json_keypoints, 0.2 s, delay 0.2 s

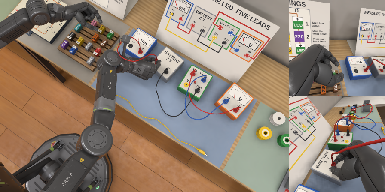R 707 -83 899, 69 6 -72, 11 -99 3, 0, tips 15 36 124, 16 57 125, 7 45 62, -10 43 55, -22 42 51. L 649 176 974, 18 -68 -71, -97 -26 0, 10, tips 15 -29 124, 15 -64 126, 6 -43 74, -10 -40 66, -21 -39 60. Base. Camera 373 -333 1873, 19 18 -96, 66 -75 -1
{"right": {"points": [624.1, -89.1, 985.3, 706.1, -72.5, 898.7, 708.4, -92.5, 899.3], "thumb": [15.3, 35.8, 124.3], "index": [15.8, 57.3, 125.4], "middle": [6.7, 44.7, 62.1], "ring": [-9.8, 43.5, 55.4], "little": [-21.7, 41.8, 50.7]}, "left": {"points": [627.3, 257.7, 1059.2, 634.7, 171.8, 974.5, 663.3, 179.4, 974.4], "thumb": [14.9, -29.2, 124.4], "index": [15.1, -64.4, 125.5], "middle": [5.8, -43.3, 73.7], "ring": [-9.9, -40.3, 66.0], "little": [-21.2, -38.8, 59.9]}, "base": [0.0, 0.0, 0.000]}

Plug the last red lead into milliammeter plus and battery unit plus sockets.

{"right": {"points": [627.0, -94.6, 975.3, 709.1, -78.0, 888.8, 711.4, -98.3, 889.5], "thumb": [17.8, 51.1, 119.0], "index": [18.1, 42.2, 119.5], "middle": [6.7, 44.8, 62.6], "ring": [-9.9, 43.7, 55.0], "little": [-21.4, 41.7, 51.0]}, "left": {"points": [627.2, 257.4, 1059.3, 634.5, 171.4, 974.6, 663.2, 179.1, 974.5], "thumb": [14.8, -29.3, 124.4], "index": [14.6, -64.2, 125.5], "middle": [5.7, -43.3, 73.9], "little": [-20.9, -38.8, 60.0]}, "base": [0.0, -0.1, 0.000]}
